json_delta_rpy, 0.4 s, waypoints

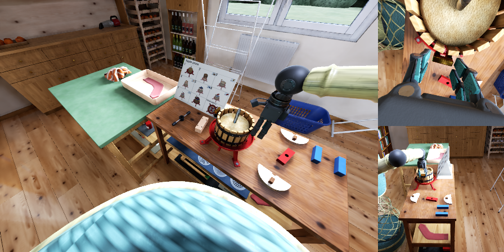R 591 -70 949, 0 0 -100, 98 -18 0, 56. Camera 120 37 1375, 59 32 -74, 47 -88 0

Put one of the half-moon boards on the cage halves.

{"arm": {"position": {"x": -8.1, "y": -8.1, "z": 25.1}, "rotation": {"roll": 0.0, "pitch": 0.1, "yaw": 2.0}}}
